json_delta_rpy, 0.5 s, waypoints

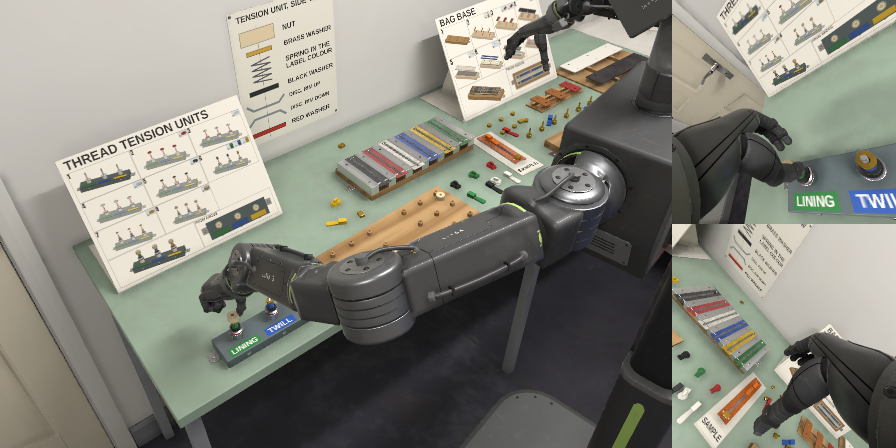R 442 -359 291, 0 0 -100, 100 0 0, 81, tips 13 -10 103, 18 89 104, 3 90 105, -11 90 102, -24 88 86. L 530 500 85, 0 0 -100, -97 -26 -1, 27, tips 19 -20 104, 20 -60 105, 6 -60 105, -8 -34 55, -18 -33 50. Base. Camera -157 873 933, 54 -53 -65, -72 -69 -4

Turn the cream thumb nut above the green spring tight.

{"right": {"position": {"x": -0.5, "y": 1.2, "z": 0.6}}, "left": {"position": {"x": -13.8, "y": 2.7, "z": -0.9}, "rotation": {"roll": 0.0, "pitch": 0.1, "yaw": 0.3}, "grip": 0.37, "thumb": {"thumb_x": -6.1, "thumb_y": 2.9, "thumb_z": 0.4}, "index": {"index_x": 0.0, "index_y": 0.6, "index_z": 0.0}, "middle": {"middle_x": 0.0, "middle_y": -0.1, "middle_z": 0.0}, "ring": {"ring_x": 0.0, "ring_y": 0.0, "ring_z": 0.1}, "little": {"little_x": 0.1, "little_y": 0.0, "little_z": 0.3}}, "base": {"forward": 0.1, "left": 0.2, "turn_left": 0.0}}
